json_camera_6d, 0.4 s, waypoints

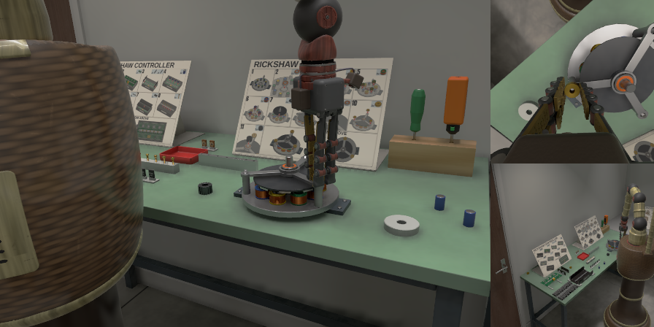R 139 16 766, 6 95 32, -44 -26 86, 26. Base. Camera 361, -5 -95 -32
{"arm": {"position": [0.139, 0.016, 0.766], "rotation": [-0.897, 0.193, -0.398, -0.438, -0.262, 0.860], "gripper": 0.026}, "base": [0.000, 0.000, 0.000]}

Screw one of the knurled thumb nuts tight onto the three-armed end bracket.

{"arm": {"position": [0.139, 0.015, 0.766], "rotation": [-0.900, 0.193, -0.392, -0.432, -0.261, 0.863], "gripper": 0.041}, "base": [0.000, 0.000, 0.000]}
